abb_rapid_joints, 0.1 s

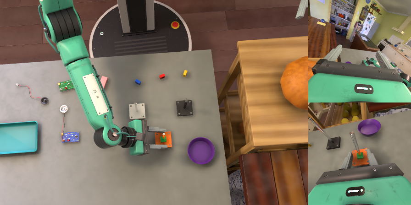R joints 36 -1 -23 41 -107 66 -93, 667 30 878, 3 83 -55, 100 -5 -1, 44. L joints -15 26 35 143 -104 53 -6, 451 341 1318, 89 -46 -7, -43 -87 25, 110. Torso joints 867. Camera 894 -16 2095, -28 3 -96, 12 99 -1
T_ROB_R: MoveAbsJ [35.6,-0.7,-23.2,40.7,-107.1,66.3,-92.9], vmax, fine, tool0;
T_ROB_R: g_MoveTo 44.5;
T_ROB_L: MoveAbsJ [-15.4,26.5,35.3,143.1,-104.4,53.5,-6.3], vmax, fine, tool0;
T_ROB_L: g_MoveTo 110.0;
Set_torso [866.8];

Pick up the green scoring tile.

T_ROB_R: MoveAbsJ [35.7,-0.8,-23.3,40.3,-107.2,66.1,-93.1], vmax, fine, tool0;
